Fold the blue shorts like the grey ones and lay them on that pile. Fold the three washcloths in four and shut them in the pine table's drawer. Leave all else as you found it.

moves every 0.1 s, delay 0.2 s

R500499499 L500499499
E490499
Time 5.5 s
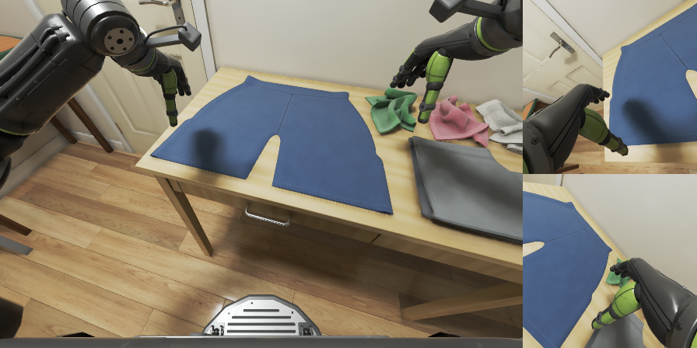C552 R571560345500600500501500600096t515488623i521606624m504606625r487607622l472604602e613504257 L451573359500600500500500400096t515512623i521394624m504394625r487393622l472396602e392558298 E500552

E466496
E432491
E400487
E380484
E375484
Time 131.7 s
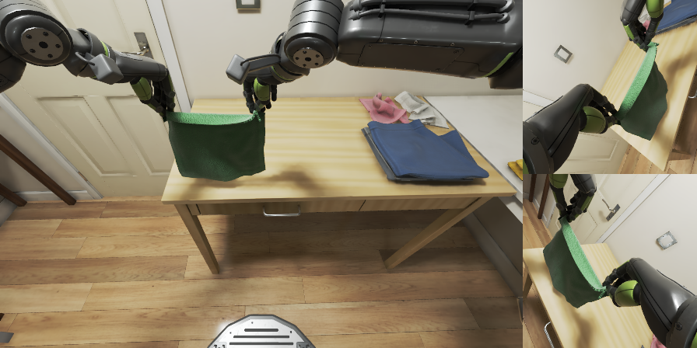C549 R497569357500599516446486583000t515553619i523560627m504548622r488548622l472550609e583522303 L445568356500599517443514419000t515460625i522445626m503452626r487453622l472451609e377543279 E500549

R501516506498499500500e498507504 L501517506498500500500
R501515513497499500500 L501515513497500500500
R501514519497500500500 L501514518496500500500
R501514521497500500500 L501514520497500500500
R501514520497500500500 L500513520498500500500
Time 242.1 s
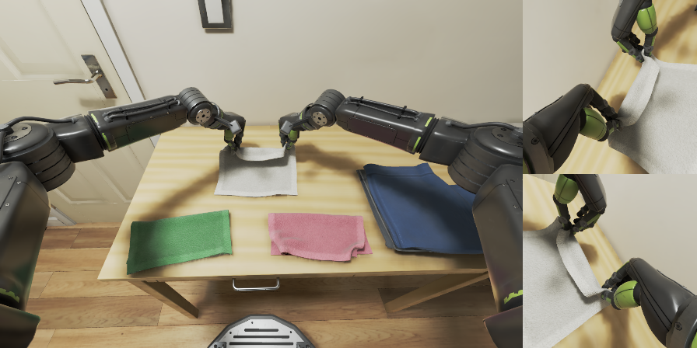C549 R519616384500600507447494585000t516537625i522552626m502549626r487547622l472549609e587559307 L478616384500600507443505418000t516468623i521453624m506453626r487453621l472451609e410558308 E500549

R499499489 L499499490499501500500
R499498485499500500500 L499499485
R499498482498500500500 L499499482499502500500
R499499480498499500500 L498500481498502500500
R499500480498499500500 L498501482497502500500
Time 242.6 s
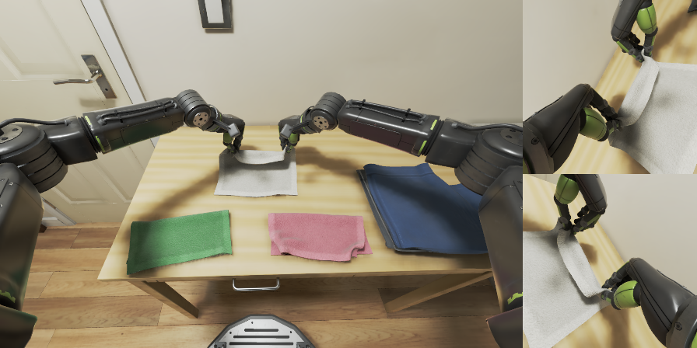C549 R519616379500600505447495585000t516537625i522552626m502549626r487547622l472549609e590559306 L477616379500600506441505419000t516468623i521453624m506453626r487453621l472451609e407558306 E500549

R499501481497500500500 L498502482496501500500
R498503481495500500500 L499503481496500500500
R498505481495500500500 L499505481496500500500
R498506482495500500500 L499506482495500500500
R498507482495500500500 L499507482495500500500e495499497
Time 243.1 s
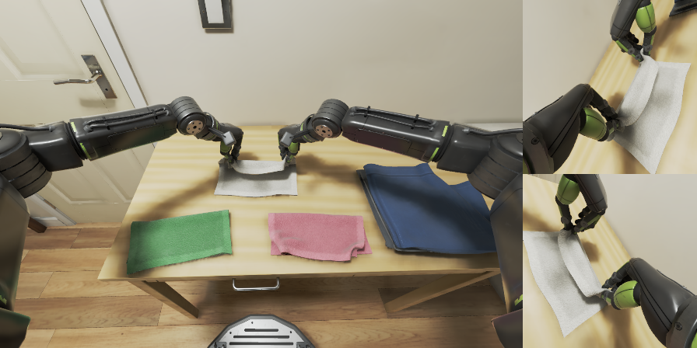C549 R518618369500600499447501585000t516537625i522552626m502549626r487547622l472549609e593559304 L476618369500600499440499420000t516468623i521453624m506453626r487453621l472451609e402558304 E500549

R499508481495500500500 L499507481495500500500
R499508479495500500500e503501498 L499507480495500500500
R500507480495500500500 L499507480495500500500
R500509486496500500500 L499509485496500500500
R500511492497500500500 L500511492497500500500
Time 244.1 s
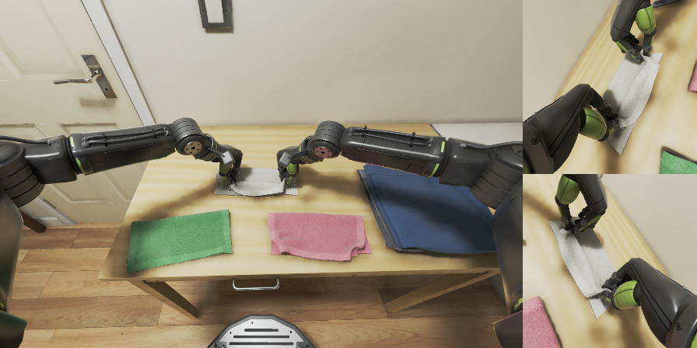C549 R517629358500600490447508584000t516537625i522552626m502549626r487547622l472549609e595564303 L476628359500600490440492420000t516468623i521453624m506453626r487453621l472451609e400562302 E500549

hold
hold
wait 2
R501500499501499500500t503533484i497480491m503493496r500503500l499503500 L500499499501501500500t503471488i498515493m499507495r500497501l499497500
R501501498502498500500t500513494i498497498m502505499r500511501l498510501 L500500499502502500500t501488496i500496500m498492500r500491501l498488502
R501501498502498500500t499489500i499518501m500520500r499522502l499522501 L500500498502503500500t500509501i500475503m498474501r499475501l499475501
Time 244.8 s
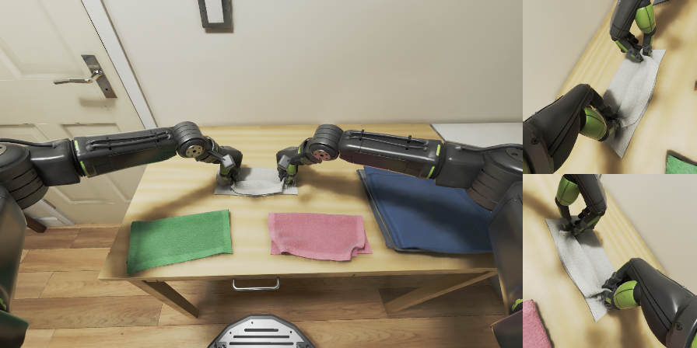C549 R517630360500600492447507585000t516537625i522552626m502549626r487547622l472549609e594565303 L476630360500600491440493420000t516468623i521453624m506453626r487453621l472451609e400563302 E500549

R501500498502498500500t498479500i500517499m501524500r500521500l500523500 L499500498502503500500t500518501i500469500m499475500r499474500l501475500
R501500498502498500500t499477500i500521498m501521499r501513499l501515499 L499500498503502500500t499521502i500473498r501482499
R501500497502498500500t499486500i500512499m501510500r501508498l501509499 L499500497503502500500t499511500i500487498m500489499r501490499l502492499
R500500497502498500500t500497500i500505500m500503500r500506499 L499500497502503500500t500503500i500497500m500494500l501495499
R501500497502498500500l501503500 L498500496502503500500
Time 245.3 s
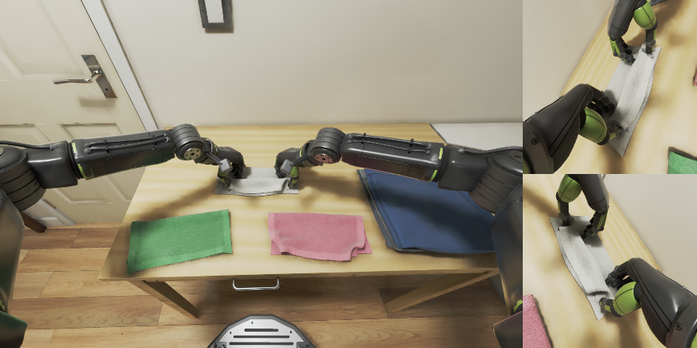C549 R518631359500600495444504583036t515521625i521570626m504573625r487570622l471573610e596565302 L475630360500600496436497423041t515482624i521425625m504428626r487425622l472424610e399563301 E500549

R502500497502499500500m500499500 L498500496502502500500
R502500497502499500500t500501500 L498500497502502500500
R501499497502498500500 L498499497502503500500
R501499497502497500500 L497499497501503500500
R502500496 L497500496501503499500
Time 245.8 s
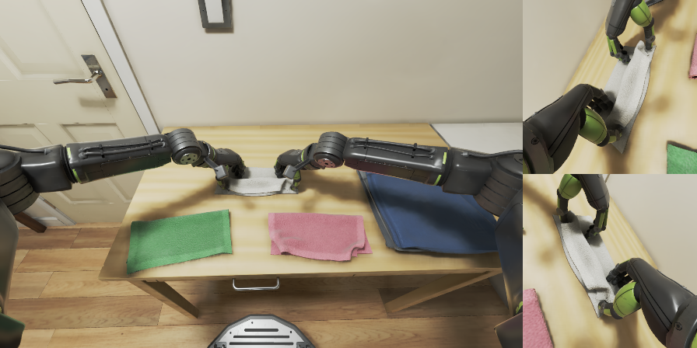C549 R519631358500600499442501581043t515518624i521575625m504576625r487576621l472578609e597566301 L475631359500600499433500426048t515485624i521422625m504422625r487421622l473419609e397564300 E500549

R503500496500498501500 L496500496501503499500
R503499495500497501500 L496499495501503499500
R504499495501497500500 L496499495500503499500
R504499495501498500500 L495499494500504500500
R503500495501498501500 L495499495501503500500
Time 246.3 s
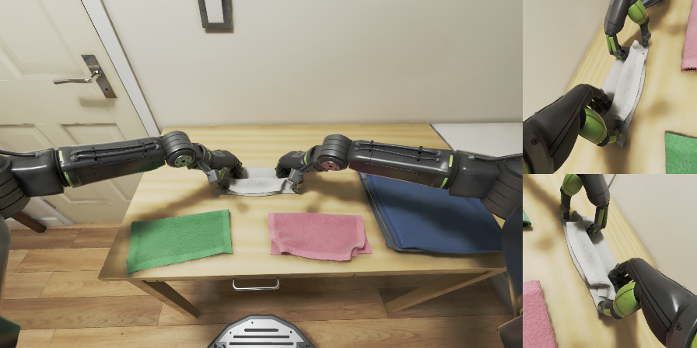C549 R520631357499600501438499578042t515518624i521575625m504575625r487576621l472578609e599566299 L473631357501600502429502430048t515485624i521422625m504422625r487421622l473419609e394564298 E500549

R502499496 L497499497
R501499498
hold
hold
hold
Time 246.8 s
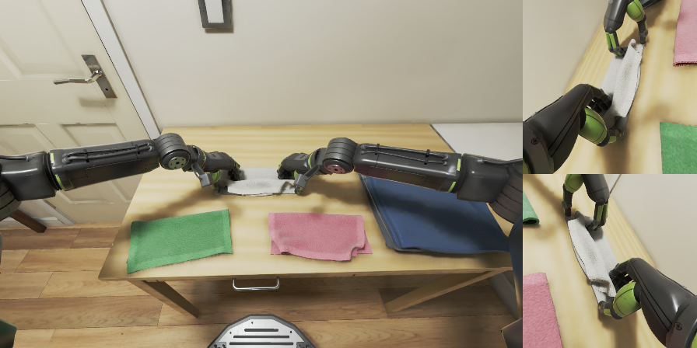C549 R521631355498600502436497577042t515518624i521575625m504575625r487576621l472578609e602566298 L471631356502600502426503433048t515485624i521422625m504422625r487421622l473419609e392564296 E500549

hold
R500489499500498499500t500494500i500506500m500506500r500506500l500506500 L500490498500501500500
R499479500499496499500e500483503 L500481498
R499472501499494499500 L498473498501500501500
R497472501499492499500 L496470496e494482497
R495475502499488499500 L492471494501498501500e493484495
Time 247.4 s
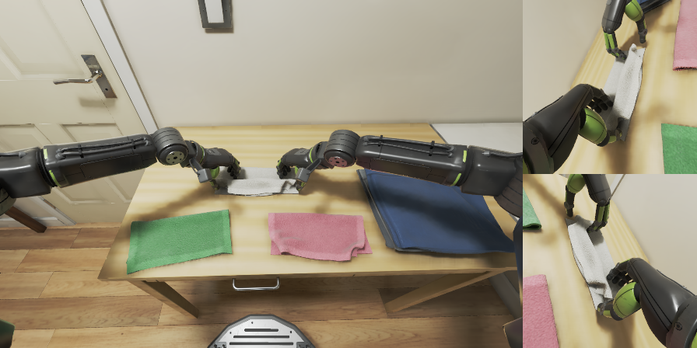C549 R521626355499600501433499574052t515513624i521580626m504581625r487581621l472584610e602563298 L471626355501600502425503433048t515485624i521422625m504422625r487421622l473419609e392562296 E500549

R492479504500486500500 L489473491501495500500
R488482506500485500500 L484474489501494500500
R485487506500484500500 L481478486500495500500
R482488507501484500500 L480480485501495500500
R482491506501485500500 L480483484501494500500
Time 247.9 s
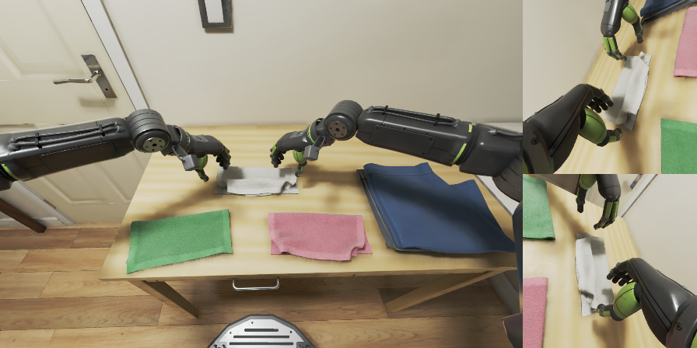C549 R516615358500600500417500555054t515512624i521581625m504581625r487582621l472584610e599557301 L464612352500600504430503428048t515485624i521422625m504422625r487421622l473419609e386554291 E500549

R482495505500485501500 L481485484501494500500
R482498504500484501500 L482487483501493500500
R482501503501484501500 L483489483501493499500
R481502503501485502500 L483490482501493499500
R482503503501486502500 L485492483501493500500
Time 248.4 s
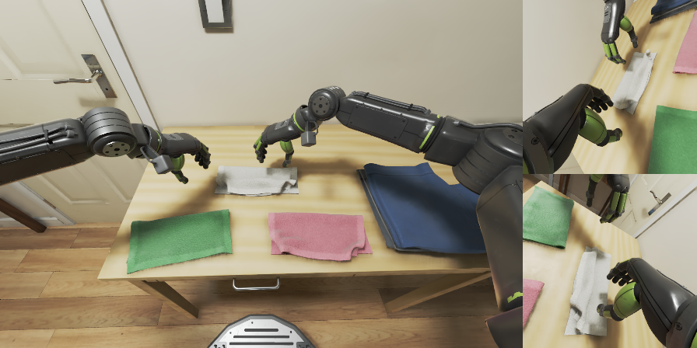C549 R505612361499600500403499525054t515512624i521581625m504581625r487582621l472584610e586560308 L453603342501600507440506420048t515485624i521422625m504422625r487421622l473419609e375552277 E500549

R484503502501487501500 L487494484501494500500
R488504501501490501500e482502506 L490496487501495500500
R491502501500493501500e485502504 L493497490500496500500
R496501500e491503502
Re497500501
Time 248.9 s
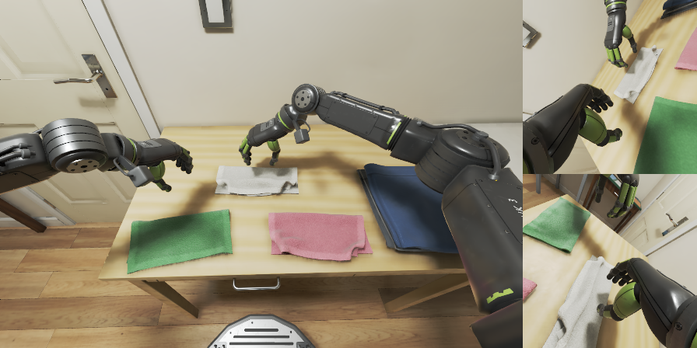C549 R497614363497600500400497505054t515512624i521581625m504581625r487582621l472584610e577563311 L447601336500600509449508414048t515485624i521422625m504422625r487421622l473419609e371552268 E500549

hold
R501498499
hold
hold
hold
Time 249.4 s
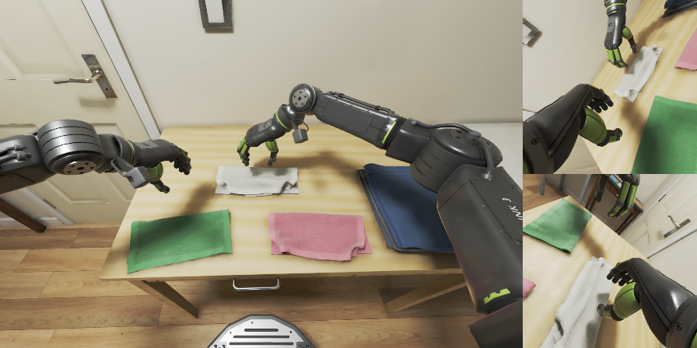C549 R497614363497600499400497504054t515512624i521581625m504581625r487582621l472584610e575564312 L446601335500600508450507414048t515485624i521422625m504422625r487421622l473419609e370552267 E500549

R501498500
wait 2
R501499499
hold
R501502499
R500507499
R499512499501499500500
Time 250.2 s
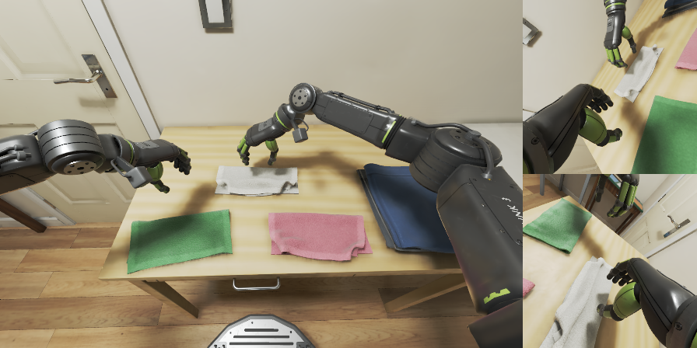C549 R497614363497600500400497504054t515512624i521581625m504581625r487582621l472584610e575563312 L446601335500600508450507414048t515485624i521422625m504422625r487421622l473419609e370552267 E500549

R499517498
R500520498
R500519499
R499515499500499501500
R499510499
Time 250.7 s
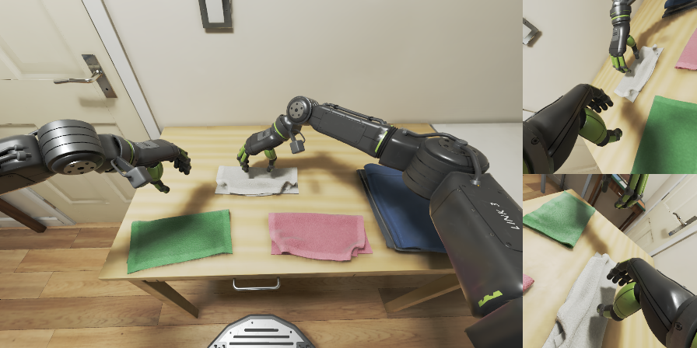C549 R496624363497600500400497503054t515512624i521581625m504581625r487582621l472584610e573569311 L446601335500600508450507414048t515485624i521422625m504422625r487421622l473419609e370552267 E500549

R500506499
hold
hold
hold
R501501499
R501504499
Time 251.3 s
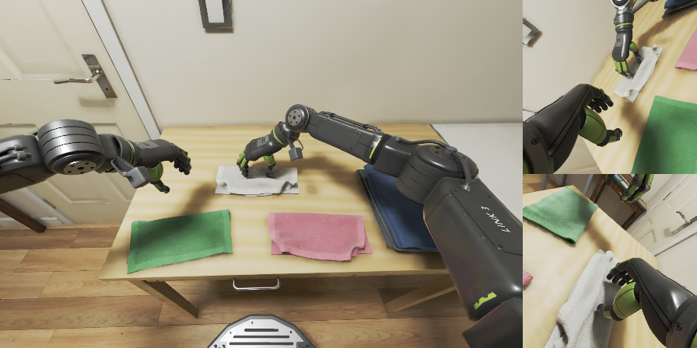C549 R495627363496600500400496502054t515512624i521581625m504581625r487582621l472584610e572571311 L446601335500600508450507414048t515485624i521422625m504422625r487421622l473419609e370552267 E500549

R500505498
R500505499
R501505499
R501504499
hold
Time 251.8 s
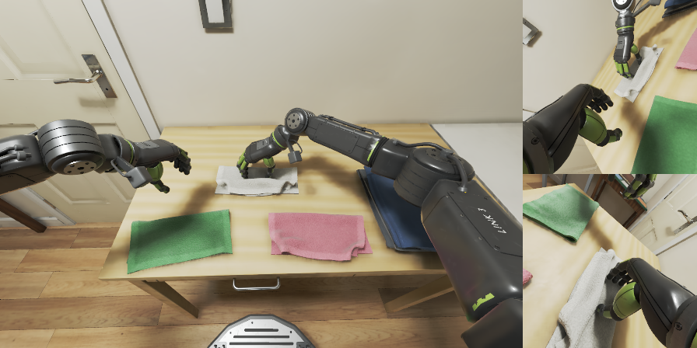C549 R495630363496600500400496502054t515512624i521581625m504581625r487582621l472584610e572573311 L446601335500600508450507414048t515485624i521422625m504422625r487421622l473419609e370552267 E500549

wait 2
R501500499
R501502499
R501503499
R501503499
R501504499
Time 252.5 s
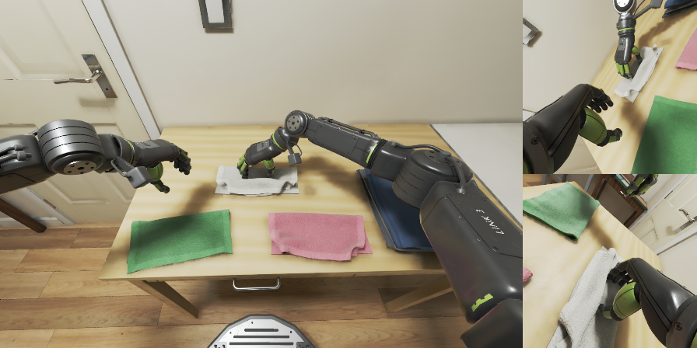C549 R495632363496600500400496502054t515512624i521581625m504581625r487582621l472584610e571574311 L446601335500600508450507414048t515485624i521422625m504422625r487421622l473419609e370552267 E500549

R501505499
hold
hold
hold
hold
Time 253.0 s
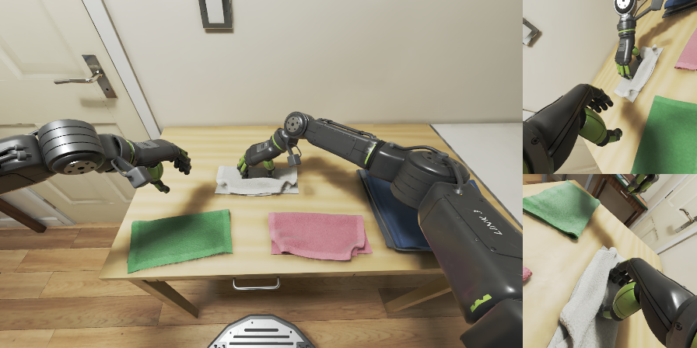C549 R495633363496600500400496502054t515512624i521581625m504581625r487582621l472584610e571574311 L446601335500600508450507414048t515485624i521422625m504422625r487421622l473419609e370552268 E500549

Rt500507500i500495500m500495500r500495500l500496500
R501504499
R500504499i500495500m500495500r500495500
Ri500495500m500495500r500495500l500497500
Ri500495500m500495500r500495500l500496500
R501504498t499500500i500494500m500495500r500495500
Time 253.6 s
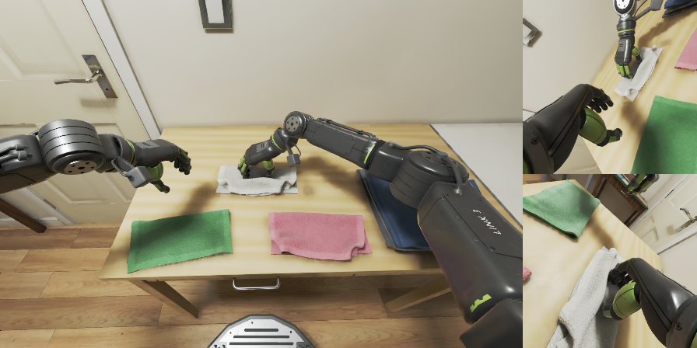C549 R495632363496600500400496502047t515514624i521576626m504576625r487576621l472580610e570574311 L446601335500600508450507414048t515485624i521422625m504422625r487421622l473419609e370552268 E500549

Ri500494500m500495500r500495500l500496500
Ri500494500m500495500r500496500l500496500
Rt500501500i500494500m500495500r500495500l500496500
Ri500493500m500495500r500496500l500496500
Ri500493500m500495500r500496500l500495500
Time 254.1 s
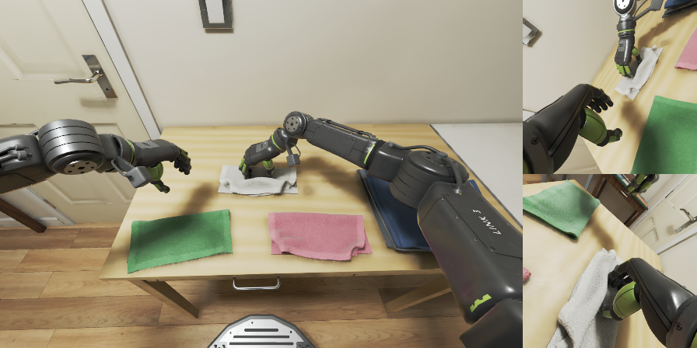C549 R495632363496600500400496502040t515514624i521569626m504569625r487569621l472573610e571574311 L446601335500600508450507414048t515485624i521422625m504422625r487421622l473419609e370552268 E500549

Ri500493499m500495500r500495500l500495500
R502505498i500492499m500495500l500495500
Ri500493499m500495500r500495500l500494500
Ri500494500m500495500r500495500l500494500
Ri500495500m500495500r500495500l501494500
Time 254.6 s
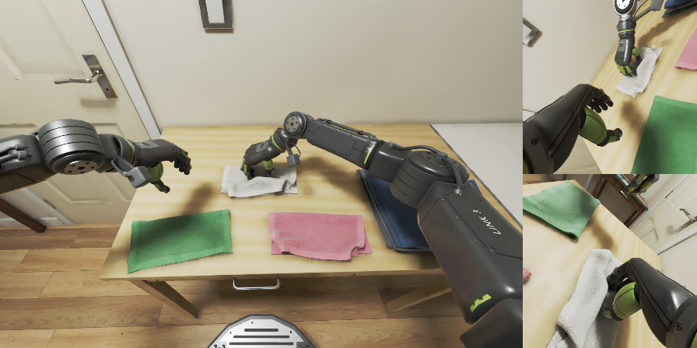C549 R495633363496600500400496502031t515514624i521559626m504561625r487561621l472566610e571574311 L446601335500600508450507414048t515485624i521422625m504422625r487421622l473419609e370552268 E500549

Ri500494500m500495500r500495500l501494500
Ri500493499m500495500r500495500l500494500
Ri500493498m500495500r500495500l500494500
Ri500494498m500495500r500495500l500494500
R502504498m500495500r500495500l500494499
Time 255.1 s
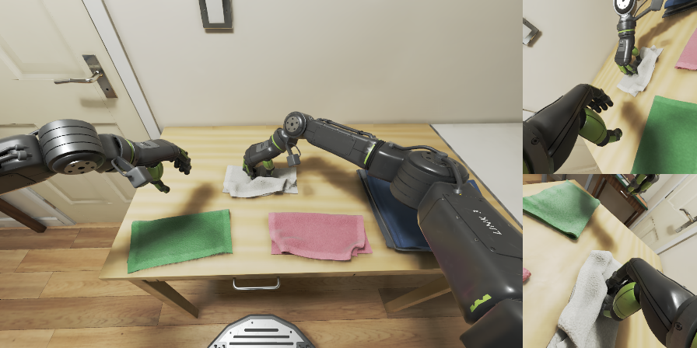C549 R495632363496600500400496502023t515514624i521550625m504553625r487553622l472555610e571574311 L446601335500600508450507414048t515485624i521422625m504422625r487421622l473419609e370552268 E500549

Rt500508500i499501500m500499500r500496500
R502505499t501522497i499494498m500497498
Rt503536491i498487494m501493495
R501504498t504542485i498481490m501489494
Rt504536486i497482490m501489495
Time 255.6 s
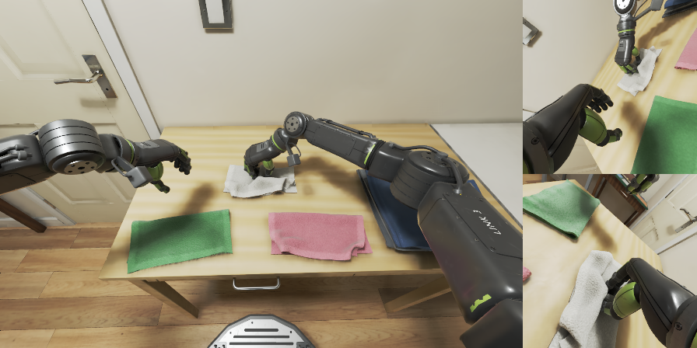C549 R495633363496600500400496502009t515523624i521547624m504549625r487547622l472549609e571574311 L446601335500600508450507414048t515485624i521422625m504422625r487421622l473419609e370552268 E500549

R501504498m500489495
Rt504535486
R500504499t504536486
Ri497481490
hold
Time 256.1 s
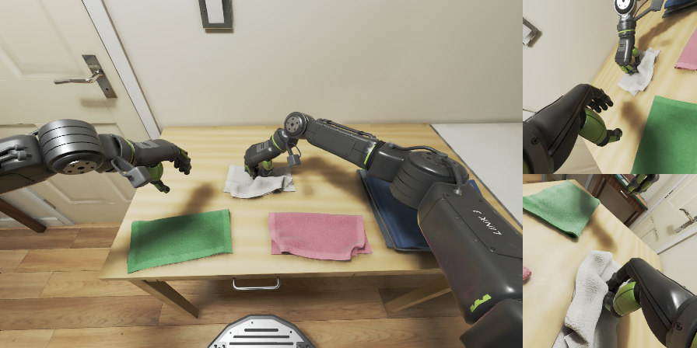C549 R495633363496600500400496502005t516528623i521547624m506548625r487547622l472549609e571574311 L446601335500600508450507414048t515485624i521422625m504422625r487421622l473419609e370552268 E500549

hold
R499505498t503536485m499489494
hold
R499504498
Rt504536485
R500504498
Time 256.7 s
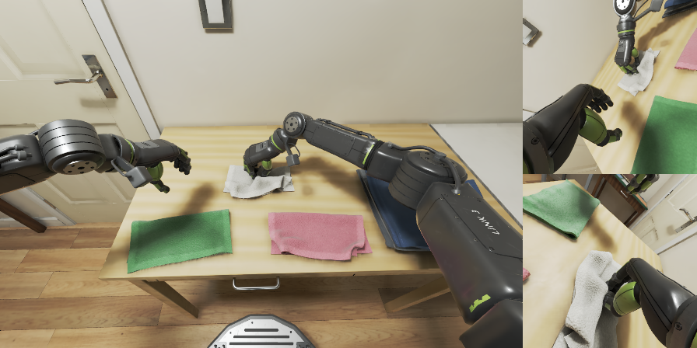C549 R494633364496600500400496502004t515528624i521547625m504548625r487547622l472549609e570574311 L446601335500600508450507414048t515485624i521422625m504422625r487421622l473419609e370552268 E500549

R500504498
hold
R499504498
hold
hold
R499504498
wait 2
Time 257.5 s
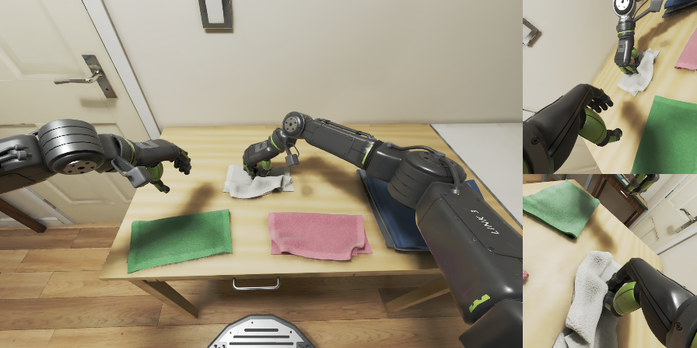C549 R494633363496600500400496502004t515528624i521547625m504548625r487547622l472549609e570574311 L446601335500600508450507414048t515485624i521422625m504422625r487421622l473419609e370552268 E500549

hold
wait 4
R500495498
R500487498500500500500
R501479498
R501474498500500500500
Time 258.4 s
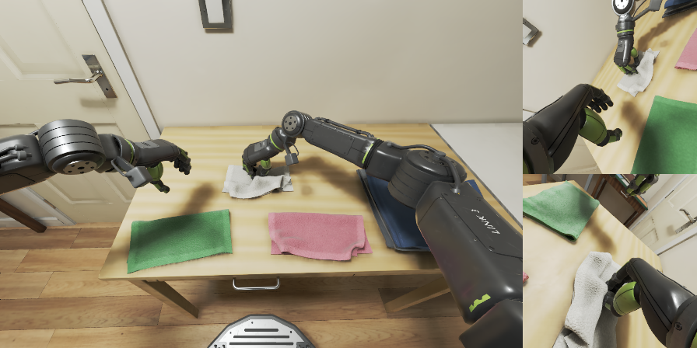C549 R493631363496600500400496502004t515528624i521548625m503548625r487547622l472549609e570574311 L446601335500600508450507414048t515485624i521422625m504422625r487421622l473419609e370552267 E500549

R501473498500500499500
R501474499
R502474500
R502475499e501485503
R502475498499500499500
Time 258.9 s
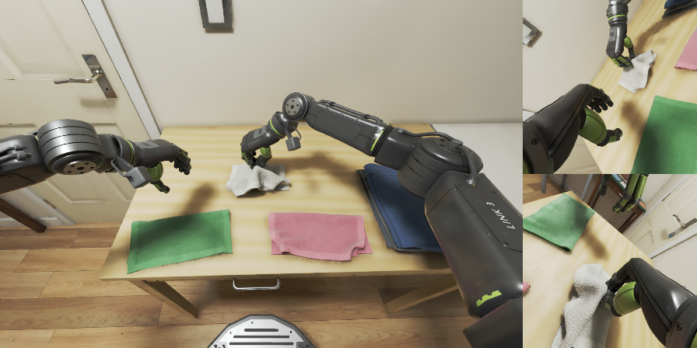C549 R494617363497600501400497502004t516528624i521548625m503548625r487547622l472549609e572567312 L446601335500600508450507414048t515485624i521422625m504422625r487421622l473419609e370552267 E500549

R502475498
R503475498
R505475498
R505475498
R506475497500500499500
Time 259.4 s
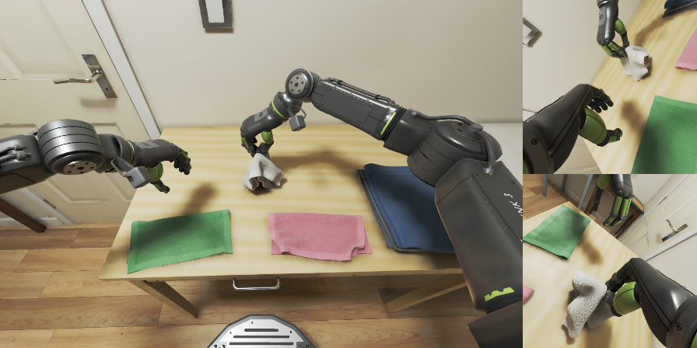C549 R495605362498600500400498502004t515528624i521548625m503548625r487547622l472549609e573561313 L446601335500600508450507414048t515485624i521422625m504422625r487421622l473419609e370552267 E500549

R507475497
R508476497e505485500
R508478497
R507480496500500499500
R506484497
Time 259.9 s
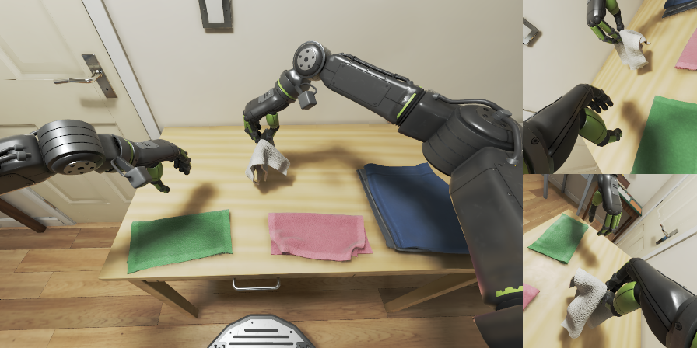C549 R498593362499600500400499502004t515528624i521548625m503548625r487547622l472549609e576554312 L446601335500600508450507414048t515485624i521422625m504422625r487421622l473419609e370552267 E500549

R505488498
hold
hold
R501499499
hold
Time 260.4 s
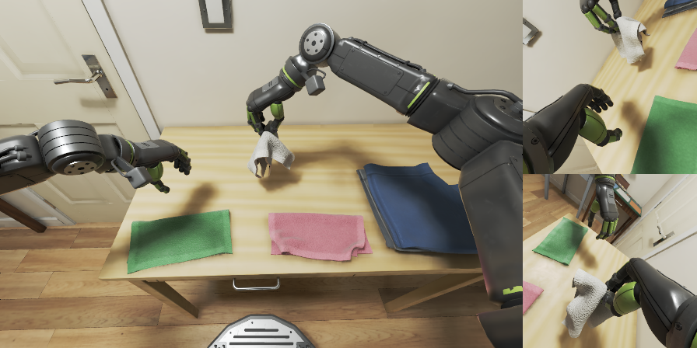C549 R500587361500600500400500502004t515528624i521548625m503548625r487547622l472549609e577550312 L446601335500600508450507414048t515485624i521422625m504422625r487421622l473419609e370552267 E500549

hold
hold
hold
hold
hold
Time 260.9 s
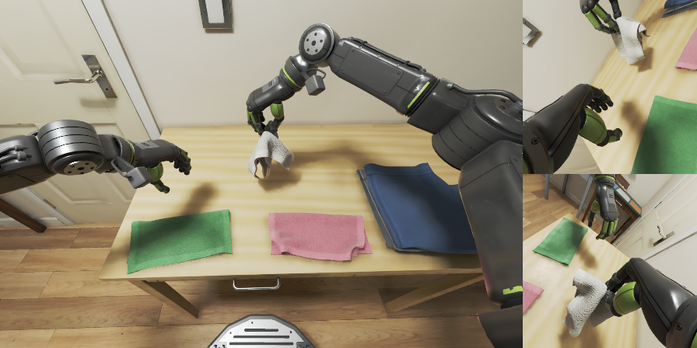C549 R500587361500600500400500502004t515528624i521548625m503548625r487547622l472549609e577550312 L446601335500600508450507414048t515485624i521422625m504422625r487421622l473419609e370552267 E500549

hold
hold
hold
hold
hold
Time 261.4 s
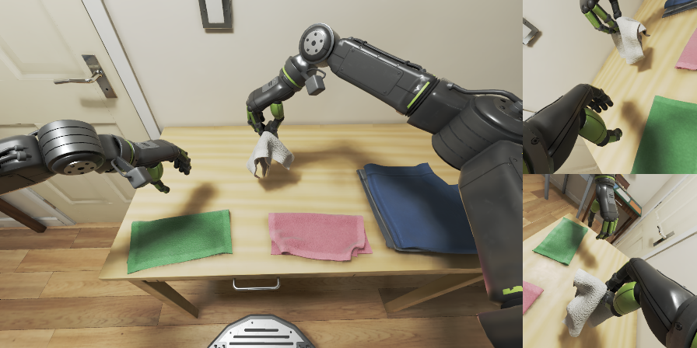C549 R500587361500600500400500502004t515528624i521548625m503548625r487547622l472549609e577550312 L446601335500600508450507414048t515485624i521422625m504422625r487421622l473419609e370552267 E500549

hold
hold
hold
hold
hold
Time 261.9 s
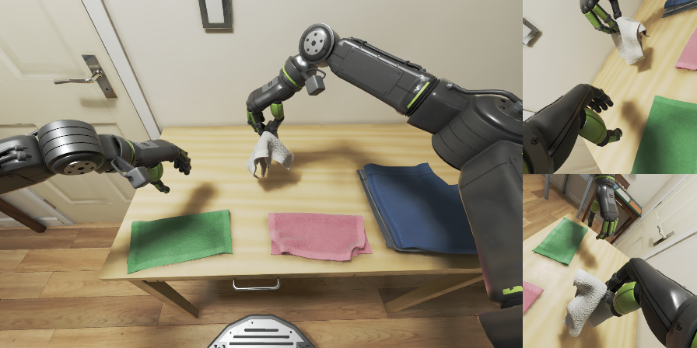C549 R500587361500600500400500502004t515528624i521548625m503548625r487547622l472549609e577550312 L446601335500600508450507414048t515485624i521422625m504422625r487421622l473419609e370552267 E500549

hold
hold
hold
hold
hold
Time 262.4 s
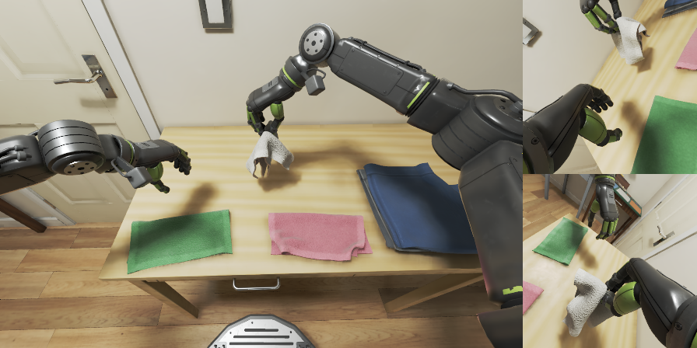C549 R500587361500600500400500502004t515528624i521548625m503548625r487547622l472549609e577550312 L446601335500600508450507414048t515485624i521422625m504422625r487421622l473419609e370552267 E500549

hold
hold
B499499500
B493494500
B485486500
